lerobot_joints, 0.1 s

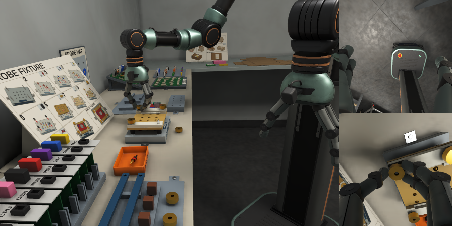R joints 23 17 71 16 -95 -127, 534 -367 80, 0 0 -100, -53 85 0, 19, tips 0 -19 146, 12 17 147, -12 17 147. L joints 13 -10 93 -10 -106 89, 484 182 114, 0 0 -100, 0 -100 0, 126, tips 0 75 145, 12 -74 147, -12 -74 147. Torso joints 880. Base. Camera 941 364 348, -56 -75 -35, -79 61 -5
{"right_j1.pos": 22.7, "right_j2.pos": 16.7, "right_j3.pos": 71.5, "right_j4.pos": 15.6, "right_j5.pos": -94.7, "right_j6.pos": -127.0, "right_grip.pos": 15, "right_thumb_x.pos": 0.0, "right_thumb_y.pos": -18.7, "right_thumb_z.pos": 145.9, "right_index_x.pos": 11.5, "right_index_y.pos": 17.5, "right_index_z.pos": 147.4, "right_middle_x.pos": -11.5, "right_middle_y.pos": 17.3, "right_middle_z.pos": 146.7, "left_j1.pos": 13.0, "left_j2.pos": -9.5, "left_j3.pos": 93.5, "left_j4.pos": -9.6, "left_j5.pos": -106.5, "left_j6.pos": 89.4, "left_grip.pos": 100, "left_thumb_x.pos": 0.0, "left_thumb_y.pos": 75.1, "left_thumb_z.pos": 145.4, "left_index_x.pos": 11.5, "left_index_y.pos": -74.1, "left_index_z.pos": 146.5, "left_middle_x.pos": -11.5, "left_middle_y.pos": -74.1, "left_middle_z.pos": 146.5, "t1.pos": 880.1, "forward.pos": 0.0, "left.pos": 0.0, "turn_left.pos": 0.0}

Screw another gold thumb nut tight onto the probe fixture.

{"right_j1.pos": 22.7, "right_j2.pos": 16.8, "right_j3.pos": 71.4, "right_j4.pos": 15.7, "right_j5.pos": -94.7, "right_j6.pos": -117.2, "right_grip.pos": 2, "right_thumb_x.pos": 0.0, "right_thumb_y.pos": -5.8, "right_thumb_z.pos": 139.4, "right_index_x.pos": 11.5, "right_index_y.pos": 6.0, "right_index_z.pos": 142.3, "right_middle_x.pos": -11.5, "right_middle_y.pos": 8.4, "right_middle_z.pos": 142.6, "left_j1.pos": 13.0, "left_j2.pos": -9.5, "left_j3.pos": 93.5, "left_j4.pos": -9.6, "left_j5.pos": -106.5, "left_j6.pos": 89.4, "left_grip.pos": 100, "left_thumb_x.pos": 0.0, "left_thumb_y.pos": 75.2, "left_thumb_z.pos": 145.4, "left_index_x.pos": 11.5, "left_index_y.pos": -74.1, "left_index_z.pos": 146.5, "left_middle_x.pos": -11.5, "left_middle_y.pos": -74.1, "left_middle_z.pos": 146.5, "t1.pos": 880.1, "forward.pos": -0.1, "left.pos": 0.1, "turn_left.pos": 0.0}
